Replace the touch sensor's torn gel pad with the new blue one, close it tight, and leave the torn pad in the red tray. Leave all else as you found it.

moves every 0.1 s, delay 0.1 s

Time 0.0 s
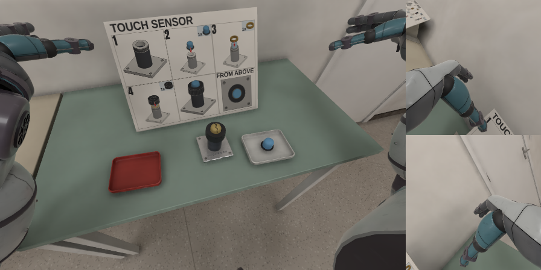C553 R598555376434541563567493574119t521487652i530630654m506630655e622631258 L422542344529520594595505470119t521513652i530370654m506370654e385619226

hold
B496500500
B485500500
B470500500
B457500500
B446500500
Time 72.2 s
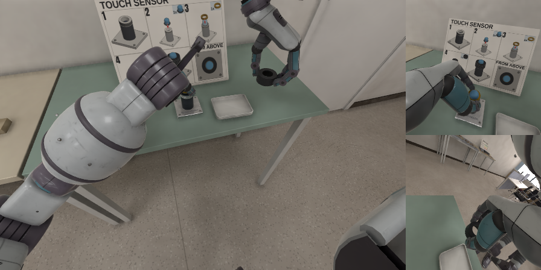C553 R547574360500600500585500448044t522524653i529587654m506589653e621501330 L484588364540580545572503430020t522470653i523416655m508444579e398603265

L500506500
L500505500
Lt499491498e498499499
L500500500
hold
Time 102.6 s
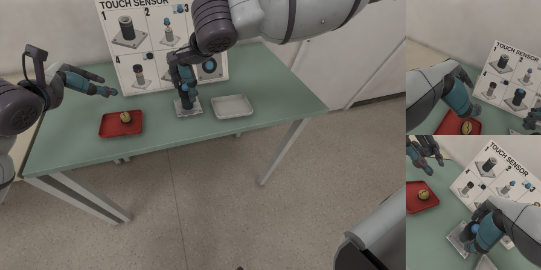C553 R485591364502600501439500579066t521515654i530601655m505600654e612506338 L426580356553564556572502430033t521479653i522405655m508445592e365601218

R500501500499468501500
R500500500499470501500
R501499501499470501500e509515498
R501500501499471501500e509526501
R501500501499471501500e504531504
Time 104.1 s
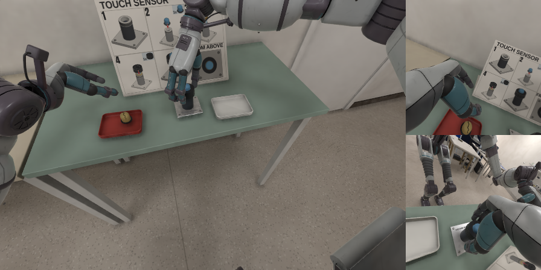C553 R487592363498600501461501408066t521515654i530601655m505600654e599529347 L426580356553564556572502430033t521479653i522405655m508445592e365601218

R500500501500443497500e446488514
R499499501501443497500e449488511
R499499500501444497500e456475506
R499500500501448497500e460457501 Le500501500
R499498501501454498500e467456498
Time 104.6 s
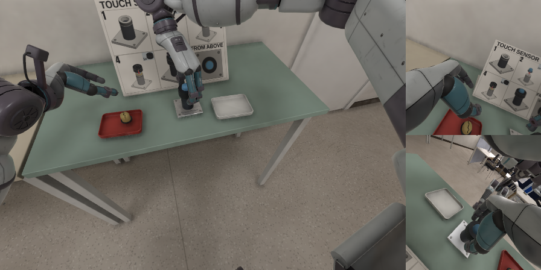C553 R487592364498600500559501419066t521515654i530601655m505600654e575523354 L426580356553564556572502430033t521479653i522405655m508445592e365601218

R500498501501465498500
R500499501501475499500e489489499
R500501500501487499500
hold
hold
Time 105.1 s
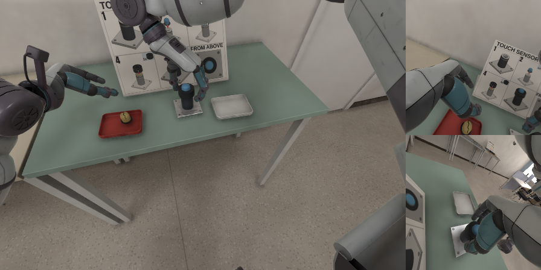C553 R487592364500600500590500456066t521515654i530601655m505600654e566511353 L426580356553564556572502430033t521479653i522405655m508445592e365601218

hold
hold
Rt500502500
R500500501500501500500t500505500i500496500m500496500
R500500500500503500500t500508500i500493500m500493500
Rt500510500i500490500m500490500
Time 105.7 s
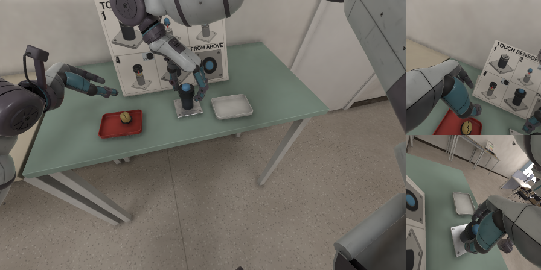C553 R487591364500600501589500455061t521518654i530599655m505598654e566511353 L426580356553564556572502430033t521479653i522405655m508445592e365601218

R500500500500502500500t500511500i500489500m500489500
R500500500500504500500t500498500i500494500m500495500
R501500500500507500500t500500499m500499500
R501500499499515500500t501510498i500493498m500497499
R500501499499525500500t502522496i499488497m501495498e507503500 Le500500501
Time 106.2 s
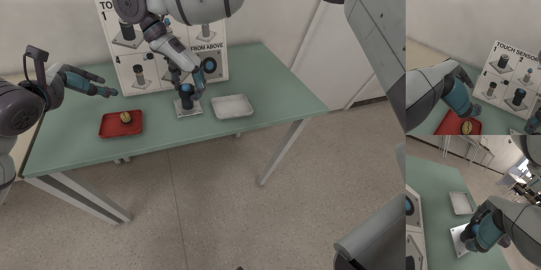C553 R487591364500600501584500446049t520520653i530589655m505589655e566512353 L426580356553564556572502430033t521479653i522405655m508445592e365601218

R500501499500538500500t503529494i499484496m501492497
R500500499500547501500e524505498 Le500501500
R501500499499554501500i499483496m500491498e533504495
R500500499499558501500
R500500499500559502500t503527494e551504489
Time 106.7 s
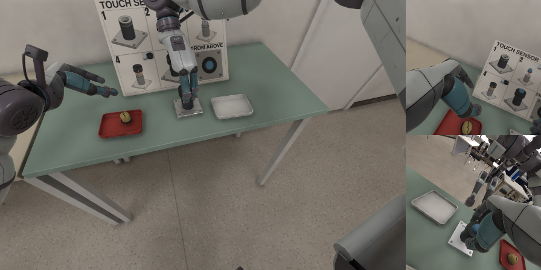C553 R487591363501600501520501402045t521523653i530589655m506588654e575514352 L426580356553564556572502430033t521479653i522405655m508445592e365601218

R500500499500559502500e555500485
R499500500500560502500e557498481
R499500501500559502500e556497478
R499500501500553503500e550493477
R499500501500547503500
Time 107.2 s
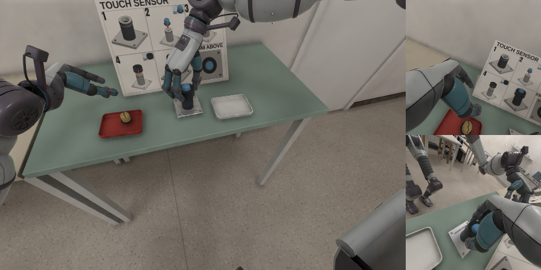C553 R486592363502600500423502436045t522524653i530589655m505588654e602513345 L426580356553564556572502430033t521479653i522405655m508445592e365601218

R499500501501542502500e530485481
R499500501501534502500
R499499501501528502500t500526494
R499500501501526501500
R499500501501526501500e505484492
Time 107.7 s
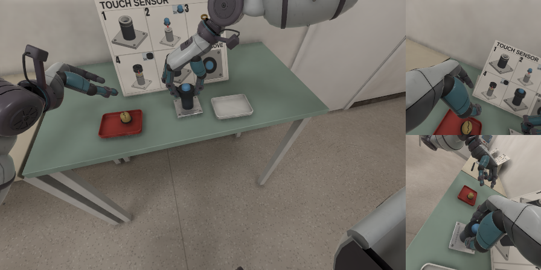C553 R486592363501600500400501497044t523524653i530589655m505588654e615506336 L426580356553564556572502430033t521479653i522405655m508445592e365601218

R499499501500526501500e507494494
R499500501500526501500e509507497
R499500501500526500500e509515500
R500500501500526500500t499527494i500482496e507521502
R500500501501527500500e502526505
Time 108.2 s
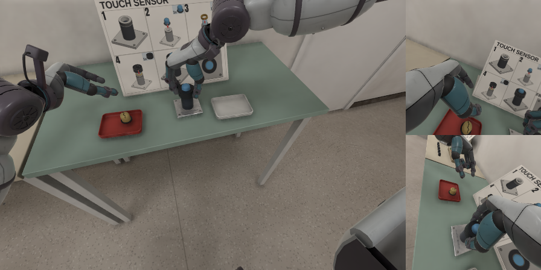C553 R485592363501600499410501544044t522523653i530589655m505588654e618505334 L426580356553564556572502430033t521479653i522405655m508445592e365601218

R500500502501530500500e499526507
R500500502501533501500
R500500502500533500500
R500500502500533500500
R500500502500533500500
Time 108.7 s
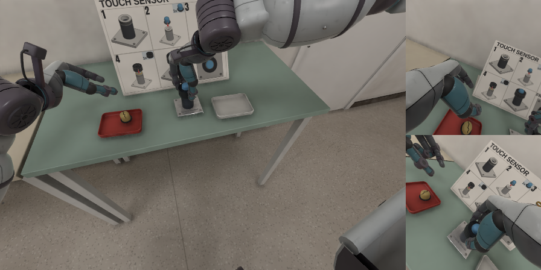C553 R485591364500600499448500585044t521523653i531588655m505588655e616513338 L427579355553564556572502430033t521479653i522405655m508445592e365601219

R500500502501533499500
R500500502501533499500e462492516
R501500502500533499500 Le501498498
R501501502500533499500e461491513
R502501501500533499500t504527494i498484496e461488511
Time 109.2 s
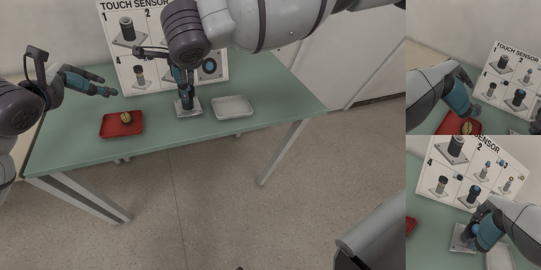C553 R485592365499600500506500600044t518523653i531587655m506588655e600513346 L426580356553564556572502430033t521479653i522405655m508445592e366601218

R502501501499533499500e462487509
R502501501499527498500t507527494
R502501500500515498500
Rt510528495i498485496
hold
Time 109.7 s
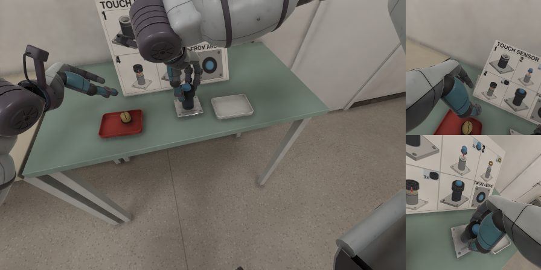C553 R485592365499600501546499589045t515522653i531587655m506588655e585509350 L426580356553564556572502430033t521479653i522405655m508445592e366601218

hold
Rt511528494
hold
Rt512528494
hold
R500500500500500500500
hold
Rt513529494
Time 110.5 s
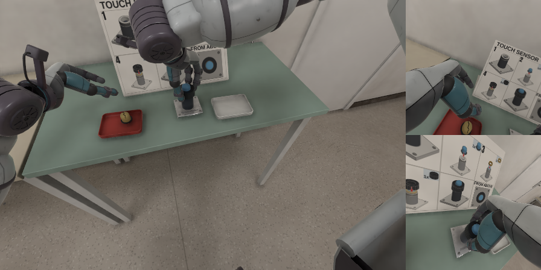C553 R485592365500600501545499589045t517522653i531587655m506588655e584509350 L426580356553564556572502430033t521479653i522405655m508445592e366601218

hold
Rt509520497i499489497m500494498
R501500500499500500500t503506499i500497499m500498499
R501501500t500499500i500501500m500501500
R501501500499500499500
Rt500499500i500501500m500501500
R500501500500499500500i500501500m500501500
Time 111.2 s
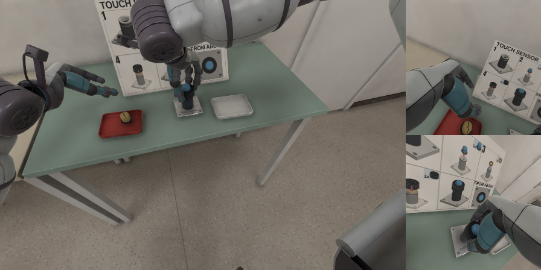C553 R486592365500600501545500590049t517520653i531589655m506589654e585509349 L426580356553564556572502430033t521479653i522405655m508445592e365601218

R500500500t500498500i500503500m500504500
R501496500500499500500t502495500i500509500m500508500
R500490500t504492500i499511500m500510500
R500483500500498500500t504491500i499512500m500511500
R500475499500497500500t502491500i499511500m500511500
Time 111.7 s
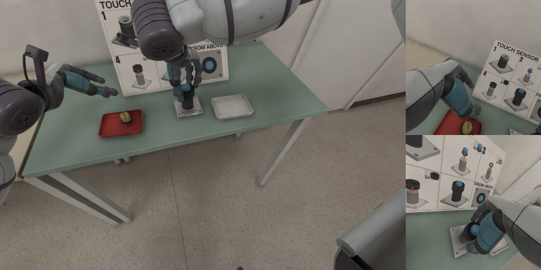C553 R486590365500600501543500590062t518515653i531597655m505597655e585508349 L426580356553564556572502430033t521479653i522405655m508445592e365601218

R502466497500497500500t501491500i500511500m500511500e510482493
R504461493500495500500t501492500i500509500m500510500e512481491
R511460485500490500500t501496500e524483487
R519464476499486500500e535489484
R523470470500484500500e539492482
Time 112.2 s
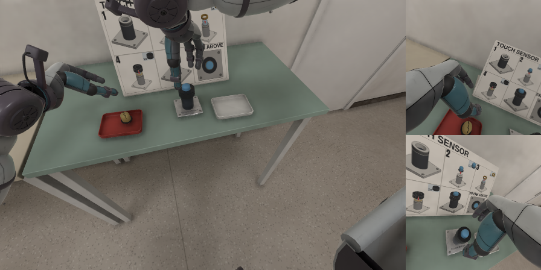C553 R488573361500600501534499594090t521502653i530613655m505613655e593500345 L426580356553564556572502430033t521479653i522405655m508445592e366601218

R524478469500485500500e538497482
R520484473499487500500e533501484
R515488479499490499500e526510491
R511492485499493499500e517512495
R507495491499496500500e511510497
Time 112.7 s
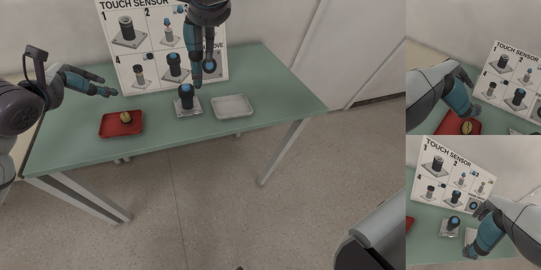C553 R499561347500600501510499600091t521502653i530613655m505614655e611500337 L426580356553564556572502430033t521479653i522405655m508445592e365601218

R503498496499498500500
hold
R500500500
hold
hold
